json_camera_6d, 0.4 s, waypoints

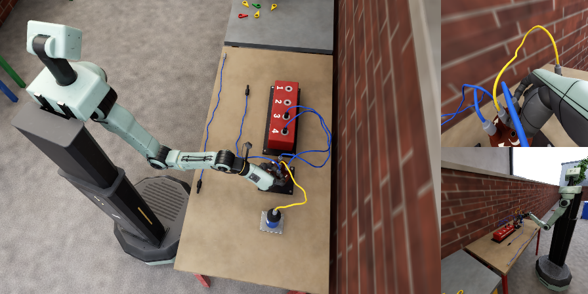R 253 113 1454, 71 -8 70, 51 75 -43, 4, tips 23 39 128, 26 71 131, 8 54 76, -14 52 67. Base. Camera 2345, -6 -48 -88
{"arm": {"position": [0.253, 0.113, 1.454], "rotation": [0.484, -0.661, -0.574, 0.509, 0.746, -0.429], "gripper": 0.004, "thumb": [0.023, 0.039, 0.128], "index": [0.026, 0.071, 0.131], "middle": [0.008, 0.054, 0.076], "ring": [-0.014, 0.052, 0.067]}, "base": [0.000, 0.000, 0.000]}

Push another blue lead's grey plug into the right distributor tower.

{"arm": {"position": [0.254, 0.114, 1.457], "rotation": [0.487, -0.659, -0.573, 0.509, 0.747, -0.427], "gripper": 0.000, "thumb": [0.027, 0.067, 0.113], "index": [0.030, 0.046, 0.113], "middle": [0.008, 0.054, 0.075], "ring": [-0.014, 0.051, 0.067]}, "base": [0.000, 0.000, 0.000]}
